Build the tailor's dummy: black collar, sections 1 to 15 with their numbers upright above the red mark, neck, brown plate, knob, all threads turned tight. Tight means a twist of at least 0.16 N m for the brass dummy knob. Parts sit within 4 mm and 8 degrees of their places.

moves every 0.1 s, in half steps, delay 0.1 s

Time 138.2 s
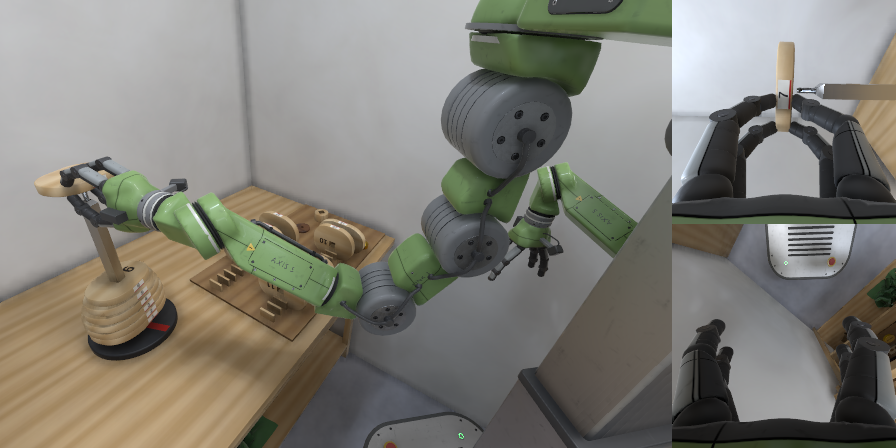C534 R628632406500600500402500481126t518426647i518574647m482574647r482426647e664584339 L402569361407500536500600499011t518513645i518486645m482486645r482513646e529603343

hold
L502502499502500499500
L504508498
L504518500501500497500
L505524502
L504528500499502498500
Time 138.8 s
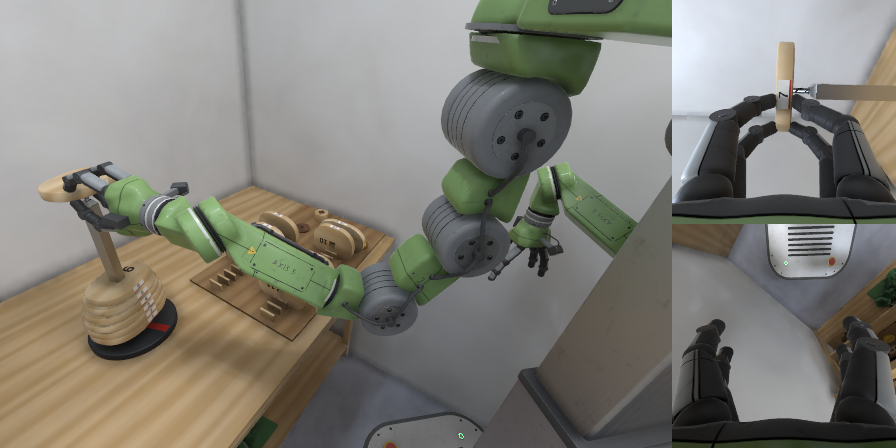C534 R628632406500600500402500481126t518426647i518574647m482574647r482426647e664584339 L402573361407502536502600500011t518513645i518486645m482486645r482513646e530604344

L503530501
L503528501
L503526501
L502532499
L502542499
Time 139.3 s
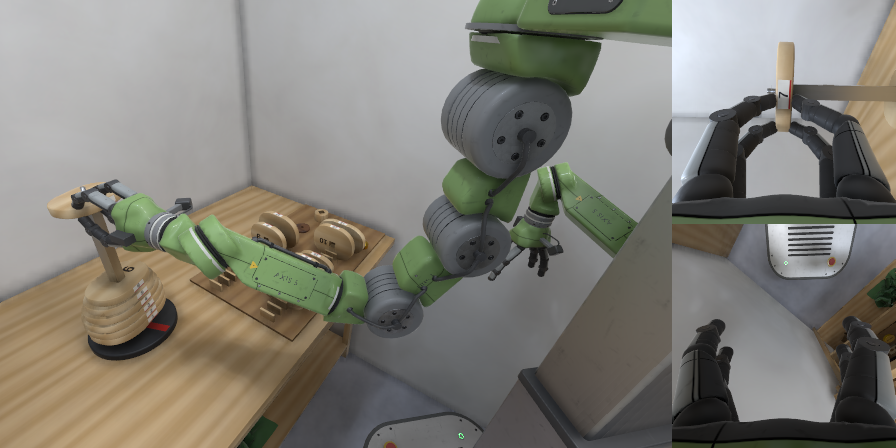C534 R628632406500600500402500481126t518426647i518574647m482574647r482426647e664584339 L402583361407502537502600499011t518513645i518486645m482486645r482513646e533605344

L503562501
L503582501
L503594501
L502596499
L502588499
